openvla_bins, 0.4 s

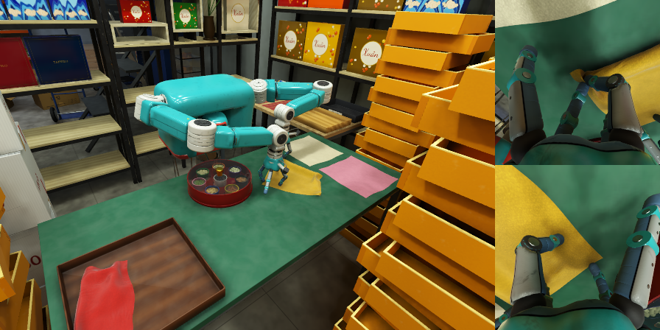R 103 70 1113, -4 85 52, -94 -21 27, 57, tips 0 -35 123, 97 0 108, 0 35 122, -90 0 114. L 153 -46 1268, -3 85 53, 93 23 -30, 0, tips 0 22 122, 75 0 122, 0 13 118, -83 0 119. Base. Camera 648, 4 -85 -52

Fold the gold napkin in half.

128 128 128 128 128 128 50 128 139 125 122 128 132 128 112 124 133 128 132 128 128 128 128 128 128 0 128 128 128 128 128 128 128 128 128 128 128 128 128 128 128
